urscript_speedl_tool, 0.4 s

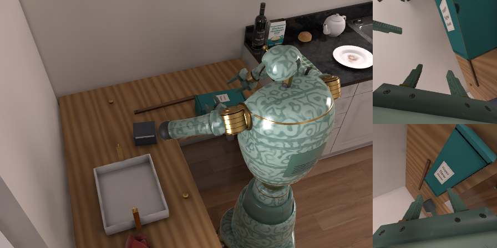R 226 1240 1488, -66 71 26, 66 71 -26, 60. L 98 1261 1396, -28 7 96, -59 78 -23, 60. Base. Camera 1467, -2 72 70, 100 2 0

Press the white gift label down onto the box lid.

halt
